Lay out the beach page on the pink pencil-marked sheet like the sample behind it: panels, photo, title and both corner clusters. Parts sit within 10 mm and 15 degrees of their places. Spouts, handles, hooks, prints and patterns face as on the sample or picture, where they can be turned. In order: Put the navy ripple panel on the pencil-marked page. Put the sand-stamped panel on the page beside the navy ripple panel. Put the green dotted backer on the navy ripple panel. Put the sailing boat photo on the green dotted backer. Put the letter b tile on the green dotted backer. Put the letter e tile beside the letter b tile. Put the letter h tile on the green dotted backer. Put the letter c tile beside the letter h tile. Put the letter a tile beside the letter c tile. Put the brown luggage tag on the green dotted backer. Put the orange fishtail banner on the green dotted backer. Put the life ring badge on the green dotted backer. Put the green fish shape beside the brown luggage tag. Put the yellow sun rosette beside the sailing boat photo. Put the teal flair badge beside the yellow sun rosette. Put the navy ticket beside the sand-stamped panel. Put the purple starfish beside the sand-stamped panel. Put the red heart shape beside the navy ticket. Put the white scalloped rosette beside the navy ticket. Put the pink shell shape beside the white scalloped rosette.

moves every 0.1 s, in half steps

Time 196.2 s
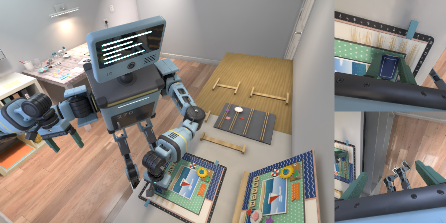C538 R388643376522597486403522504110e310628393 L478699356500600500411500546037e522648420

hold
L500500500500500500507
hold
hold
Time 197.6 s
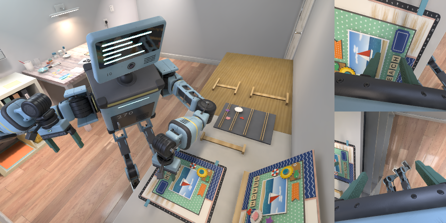C538 R388643376522597486403523504110e310628393 L491686367500600499410501544044e539643428

L594484588502496501500e595498580
L593486590502494501500e589494588
L590488591502494501500e581496593
L588490592502496501500e572498598
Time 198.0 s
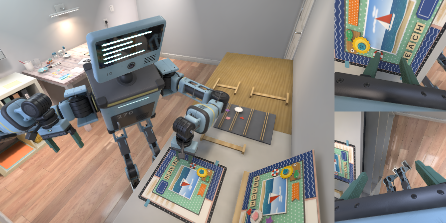C538 R388643376522597486403523504110e310628393 L511682386500600499409500541044e558643446

L587492594502496501500
L587492594502496501500
L586494596503496499500
L584496595503496499500
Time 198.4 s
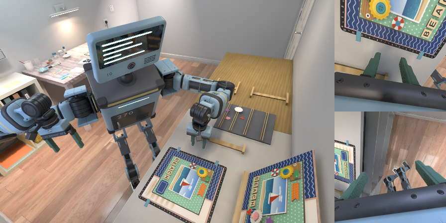C538 R388643376522597486403523504110e310628393 L530680407500600499408500538044e571642471

L580498595502494501500
L581500598500494500500e517482632
L580500601e506476634
L578502601500496500500e494476636
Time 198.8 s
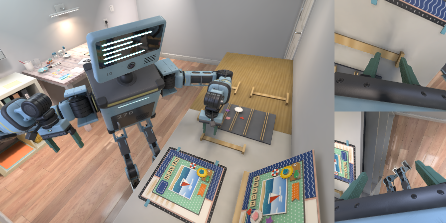C538 R388643376522597486403523504110e310628393 L547680428500600499406500535044e575639499

L575504602502494501500
L573506601
L573506603501496498500
L570508604501494498500
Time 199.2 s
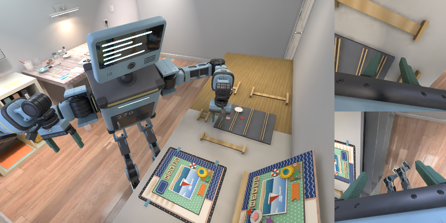C538 R388643376522597486403523504110e310628393 L563681450500600499405500532044e569633527

L569510606
L570512604500496500500
L567512605500496500500e442474578
L564514604500494500500e445482566
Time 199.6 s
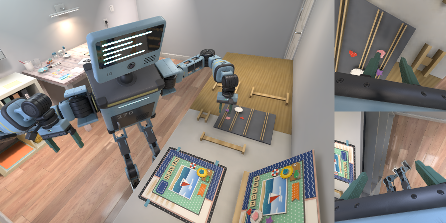C538 R388643376522597486403523504110e310628393 L578684473500600499404500529044e557627547

L556514596e454488550
L543512574
L529508546501498498500
L513504521
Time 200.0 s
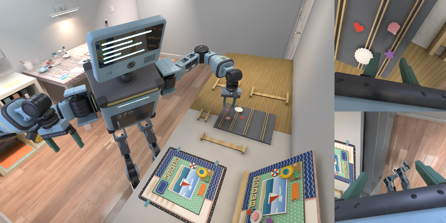C538 R388643376522597486403522504110e310628393 L588686489500600499404500527044e549624556

hold
L500500500
hold
L500502500
L498512499
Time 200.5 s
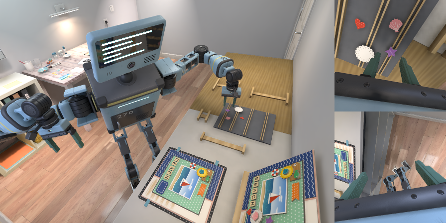C538 R388643376522597486403522504110e310628393 L589687490501600499404501526044e549624556

L497522501
L497530501
L499532502
L500528500
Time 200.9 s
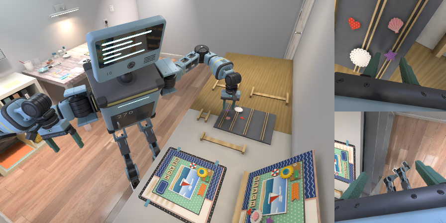C538 R388643376522597486403522504110e310628393 L588693490501600499404501526044e549624556

L500522500
L500518500
L500514500
L500508500502500501500
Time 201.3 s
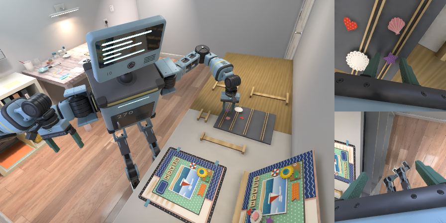C538 R388643376522597486403522504110e310628393 L588697490501600500403501526044e550624555

hold
hold
hold
L500500500500500500480
hold
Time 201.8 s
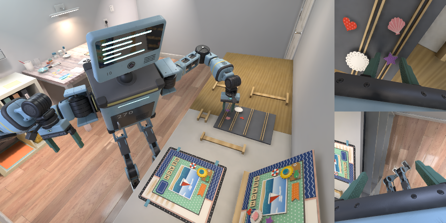C538 R388643376522597486403522504110e310628393 L588697490500600500403500526043e550624555

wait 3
L500500500500500500494
hold
hold
L500482500
L497462497
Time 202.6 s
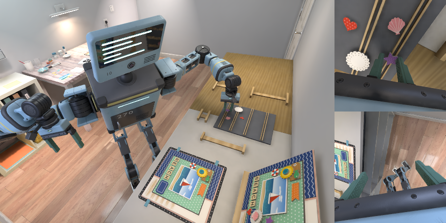C538 R388643376522597486403522504110e310628393 L588696490500600500403500526029e550624555

L487450479
L472448456500502500500e514512486
L457462426500504500500
L442480403499504502500
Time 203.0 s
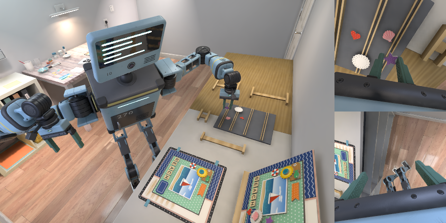C538 R388643376522597486403522504110e310628393 L583686481501600500404501528029e553625552

L435492394499504502500
L433494393500506500500
L433494393500506500500
L433494393
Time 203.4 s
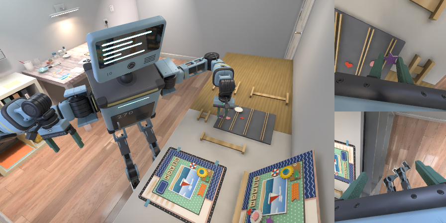C538 R388643376522597486403522504110e310628393 L568684458500600500405500531029e566631535

L435496394499504502500
L435498396500506500500
L433498393498506499500e529526371
L433498393498504499500
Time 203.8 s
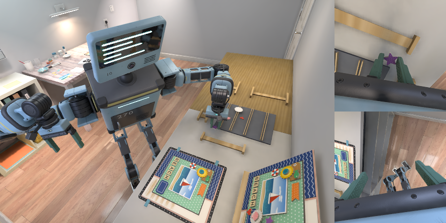C538 R388643376522597486403522504110e310628393 L554683435500600500406500534029e574638509

L433498393500504500500
L433500395499506502500
L433502395
L433504395498504499500
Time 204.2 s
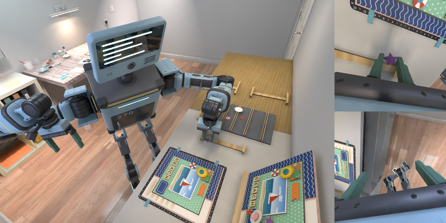C538 R388643376522597486403522504110e310628393 L539683412499600500407499537029e573643480

L433506395498506499500e464506382
L433506395e455500387
L433506395500504500500
L433508395500506500500
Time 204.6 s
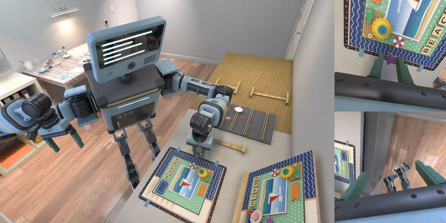C538 R388643376522597486403522504110e310628393 L525684389500600501408500540029e563643454

L431508394497506501500
L433508395497504501500
L433510395498504499500
L433512395498506499500e406484418
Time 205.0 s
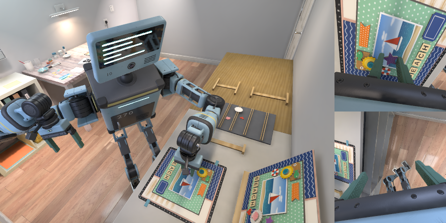C538 R388643376522597486403522504110e310628393 L510686366499600501410499544029e546643433

L436514398
L443516408498504499500
L461534437
L483546467
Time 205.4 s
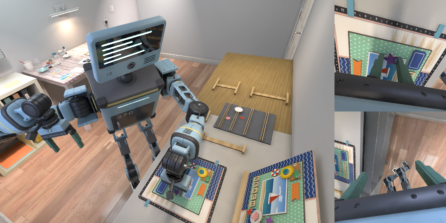C538 R388643376522597486403522504110e310628393 L497690348500600501411499546029e525641420

L498544488497502501500
L501530498
L500520500
L500516500
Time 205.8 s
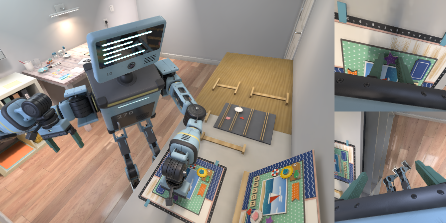C538 R388643376522597486403522504110e310628393 L497698347499600500412500547029e523645419

L500510500
hold
hold
hold
L502500501500500500510
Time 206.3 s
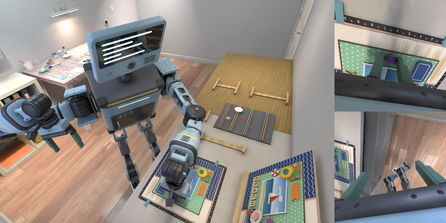C538 R388643376522597486403522504110e310628393 L497699347499600500412500547029e523646419

L502500501500500500505
L500500500
hold
hold
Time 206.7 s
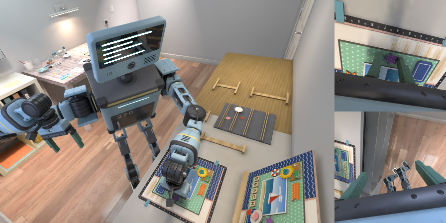C538 R388643376522597486403522504110e310628393 L497699347499600500412500547034e523646419

hold
L500482500
L504464502
L516448515
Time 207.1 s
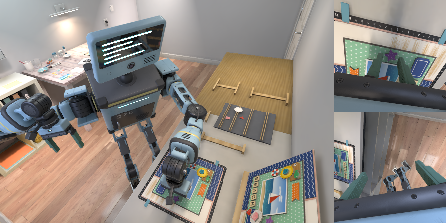C538 R388643376522597486403522504110e310628393 L497694347500600500412500547034e524644419

L529446535
L553456560e584484543
L571472581500502500500e602494563
L580484591e602504574
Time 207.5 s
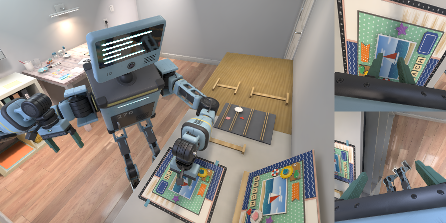C538 R388643376522597486403523504110e310628393 L509685361500600499412500548034e540641428

L579486593502504501500e591504578
L580488595e586502587
L579488593e576500589
L581492593502502501500e567500594
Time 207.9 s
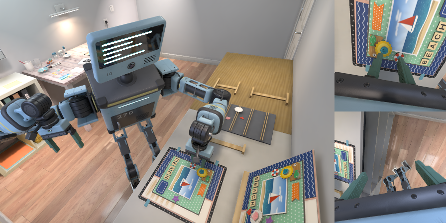C538 R388643376522597486403523504110e310628393 L526682381500600499413500549034e559642447

L581494593
L581494593502504501500
L579496593
L580496591500502500500
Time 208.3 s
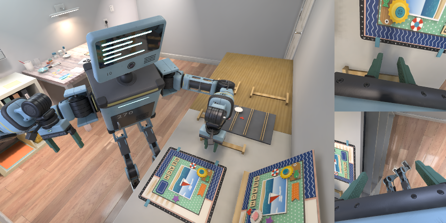C538 R388643376522597486403523504110e310628393 L544681401500600499414500551034e570642469

L580500591500502500500
L580502591
L580502591503504499500e513482611
L579504593
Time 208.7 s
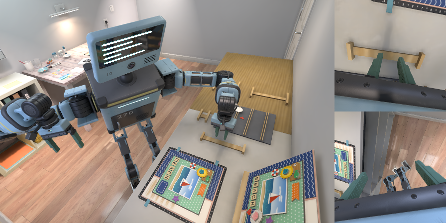C538 R388643376522597486403523504110e310628393 L561682421500600499415500553034e575640493

L579504593500502500500
L580506591500502500500
L580508591
L580512591500502500500
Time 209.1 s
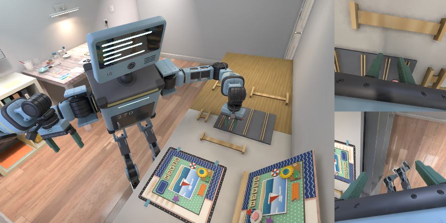C538 R388643376522597486403523504110e310628393 L578683441500600499416500554034e573637515

L580512591500504500500
L580514591
L578514590501502498500
L575516587501502498500
